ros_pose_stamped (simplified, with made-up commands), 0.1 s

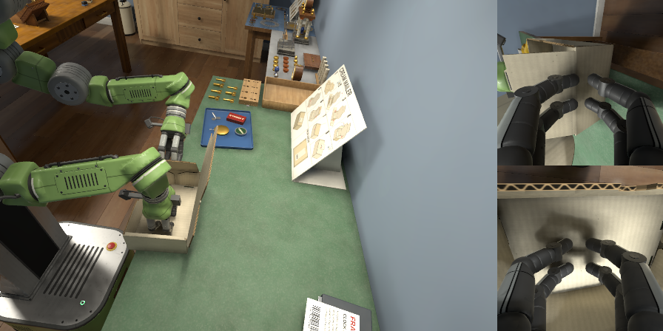R 517 -39 841, -1 20 -98, -8 98 20, 15, tips 18 -16 147, 18 15 147, -18 15 146, -18 -17 147. L 486 112 895, 6 -78 -62, -4 62 -79, 9, tips 18 16 145, 18 -9 142, -18 -10 142, -18 14 146. Base. Camera 715 -446 1495, 1 71 -70, 99 10 12
right_pose: {position: {x: 0.5170, y: -0.0387, z: 0.8409}, orientation: {x: 0.039, y: -0.994, z: -0.100, w: 0.001}}
right_gripper: {position: 0.0153}
right_thumb: {thumb_x: 0.0185, thumb_y: -0.0163, thumb_z: 0.1466}
right_index: {index_x: 0.0184, index_y: 0.0150, index_z: 0.1468}
right_middle: {middle_x: -0.0184, middle_y: 0.0149, middle_z: 0.1464}
right_ring: {ring_x: -0.0184, ring_y: -0.0170, ring_z: 0.1470}
left_pose: {position: {x: 0.4856, y: 0.1118, z: 0.8950}, orientation: {x: -0.033, y: 0.899, z: -0.436, w: 0.020}}
left_gripper: {position: 0.0092}
left_thumb: {thumb_x: 0.0180, thumb_y: 0.0163, thumb_z: 0.1453}
left_index: {index_x: 0.0184, index_y: -0.0089, index_z: 0.1424}
left_middle: {middle_x: -0.0184, middle_y: -0.0101, middle_z: 0.1421}
left_ring: {ring_x: -0.0184, ring_y: 0.0144, ring_z: 0.1455}
base: {forward: 0.0000, left: 0.0000, turn_left: 0.000}

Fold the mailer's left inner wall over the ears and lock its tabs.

right_pose: {position: {x: 0.5146, y: -0.0399, z: 0.8291}, orientation: {x: 0.038, y: -0.994, z: -0.103, w: 0.006}}
right_gripper: {position: 0.0261}
right_thumb: {thumb_x: 0.0184, thumb_y: -0.0264, thumb_z: 0.1500}
right_index: {index_x: 0.0184, index_y: 0.0148, index_z: 0.1461}
right_middle: {middle_x: -0.0184, middle_y: 0.0152, middle_z: 0.1462}
right_ring: {ring_x: -0.0184, ring_y: -0.0261, ring_z: 0.1498}
left_pose: {position: {x: 0.4853, y: 0.1068, z: 0.8835}, orientation: {x: -0.031, y: 0.906, z: -0.422, w: 0.014}}
left_gripper: {position: 0.0257}
left_thumb: {thumb_x: 0.0180, thumb_y: 0.0181, thumb_z: 0.1460}
left_index: {index_x: 0.0184, index_y: -0.0239, index_z: 0.1484}
left_middle: {middle_x: -0.0184, middle_y: -0.0271, middle_z: 0.1501}
left_ring: {ring_x: -0.0184, ring_y: 0.0197, ring_z: 0.1470}
base: {forward: 0.0000, left: -0.0002, turn_left: 0.000}
